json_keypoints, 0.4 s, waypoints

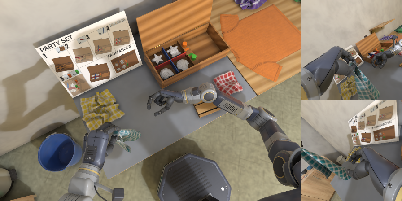R 496 72 171, -27 91 -30, 96 28 0, 25, tips 15 27 124, 23 67 125, 6 67 125, -10 40 66, -21 39 60. L 447 236 335, 32 -49 -81, -78 35 -51, 0, tips 16 -43 122, 24 -54 124, 6 -52 124, -10 -43 56, -22 -42 51. Base. Camera 303 173 946, 29 -14 -95, -47 -88 -1
{"right": {"points": [528.4, -37.8, 207.1, 474.2, 65.4, 170.7, 517.4, 78.2, 170.6], "thumb": [14.9, 26.8, 124.2], "index": [23.5, 66.9, 125.1], "middle": [6.2, 66.8, 125.1], "ring": [-10.2, 40.1, 65.8], "little": [-21.1, 39.1, 59.6]}, "left": {"points": [409.1, 295.3, 432.4, 439.1, 239.8, 329.9, 454.8, 232.9, 340.2], "thumb": [16.2, -43.3, 122.2], "index": [23.7, -54.3, 124.4], "middle": [6.1, -51.8, 123.6], "ring": [-10.0, -43.2, 55.9], "little": [-21.8, -41.6, 50.9]}, "base": [0.0, 0.0, 0.000]}

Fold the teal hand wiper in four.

{"right": {"points": [507.7, 1.8, 206.6, 462.8, 109.7, 171.5, 507.0, 118.6, 171.3], "thumb": [15.1, 26.6, 124.2], "index": [23.5, 67.4, 125.1], "ring": [-10.0, 40.4, 65.7], "little": [-20.7, 39.1, 59.5]}, "left": {"points": [409.9, 314.7, 430.9, 454.4, 269.9, 328.3, 471.5, 267.8, 338.6], "thumb": [16.7, -51.1, 119.3], "index": [21.9, -50.1, 122.6], "middle": [5.6, -49.1, 122.5], "ring": [-10.1, -43.5, 55.8], "little": [-21.4, -41.5, 50.9]}, "base": [0.0, 0.1, 0.000]}
